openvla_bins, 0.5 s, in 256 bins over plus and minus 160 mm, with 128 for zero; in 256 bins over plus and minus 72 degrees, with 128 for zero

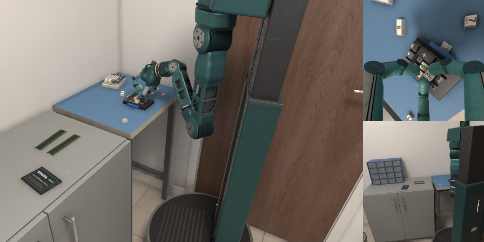R -193 -130 1309, -53 59 61, 73 68 -2, 17, tips 0 -15 135, 15 9 136, -15 9 137. Base. Camera 632, 9 -85 -52

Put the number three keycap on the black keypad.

128 132 129 123 125 129 3 128 128 128 128 128 128 128 128 128 128 128 128
